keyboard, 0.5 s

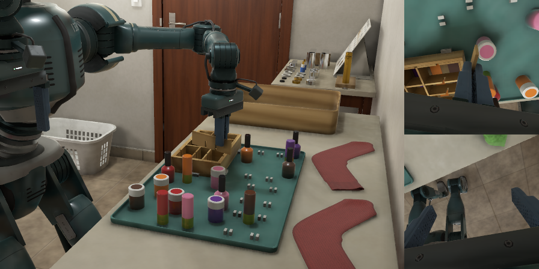R -289 251 695, 0 100 0, -46 0 -89, 110. L 54 402 1091, 0 100 -1, -63 -1 -78, 3. Base. Camera 520, 1 33 94, 100 -2 0

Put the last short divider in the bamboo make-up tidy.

L> a17 f20 w69 q18 x3
